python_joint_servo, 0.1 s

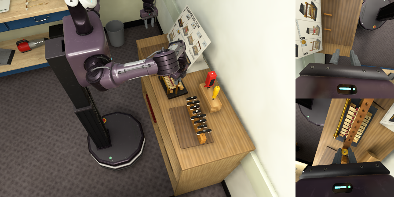R joints 111 19 -130 94 -56 17 -138, 502 -106 154, 0 0 -100, 85 53 0, 19. L joints 130 62 -130 109 -81 16 -135, 448 335 260, 0 0 -100, -100 -6 0, 33. Torso joints 840. Base. Camera 149 -869 1229, 11 54 -83, 96 -26 -4
right.servo_j([1.941, 0.330, -2.271, 1.647, -0.974, 0.302, -2.408])
right.gripper.move(0.019)
left.servo_j([2.275, 1.075, -2.274, 1.898, -1.408, 0.273, -2.348])
left.gripper.move(0.033)
torso.move(0.840)
base.move(0.000, 0.000, 0.000)

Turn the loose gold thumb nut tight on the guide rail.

right.servo_j([1.886, 0.366, -2.187, 1.633, -1.056, 0.260, -2.001])
right.gripper.move(0.011)
left.servo_j([2.276, 1.076, -2.274, 1.899, -1.408, 0.273, -2.348])
